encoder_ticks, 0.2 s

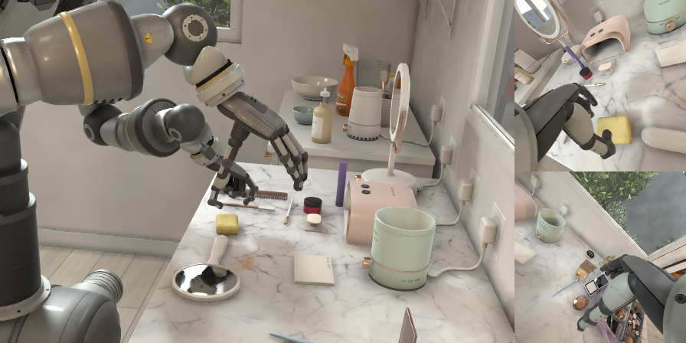R joints 62 67 -47 108 57 -70 36, 596 -333 265, 0 0 -100, 100 0 0, 81, tips 13 -10 103, 18 89 104, 3 90 105, -11 90 102, -24 88 86. L joints 21 8 -38 107 -18 -93 75, 510 56 46, 6 -15 -99, -79 -61 5, 31, tips 13 -9 91, 13 -69 92, 5 -37 63, -8 -34 55, -18 -32 50. Torso joints 253. Camera 663 -1087 545, -9 94 -34, 99 11 5
2749,2808,1509,3274,2698,1252,2461,81,13,-10,103,18,89,104,3,90,105,-11,90,102,-24,88,86,2283,2144,1618,3261,1844,987,2906,31,13,-9,91,13,-69,92,5,-37,63,-8,-34,55,-18,-32,50,253

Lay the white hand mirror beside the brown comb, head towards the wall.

2749,2808,1509,3274,2698,1252,2461,81,13,-10,103,18,89,104,3,90,105,-11,90,102,-24,88,86,2327,2184,1534,3258,1915,1030,2918,31,13,-9,91,13,-70,92,5,-37,63,-8,-34,55,-17,-32,49,253
